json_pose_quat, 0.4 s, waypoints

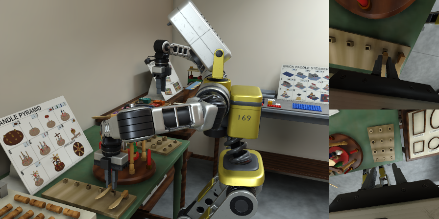R 313 -257 291, 0 0 -100, -18 -98 0, 44. L 375 255 62, 1 4 -100, -98 18 0, 13. Base. Camera -2 1178 642, 19 -94 -29, -98 -21 2
{"right": {"position": [0.313, -0.257, 0.291], "rotation": [0.001, -0.996, 0.093, 0.000], "gripper": 0.044}, "left": {"position": [0.375, 0.255, 0.062], "rotation": [0.018, -0.639, 0.769, 0.014], "gripper": 0.013}, "base": [0.000, 0.000, 0.000]}

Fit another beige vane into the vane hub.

{"left": {"position": [0.379, 0.254, 0.091], "rotation": [0.017, -0.632, 0.774, 0.014], "gripper": 0.000}}
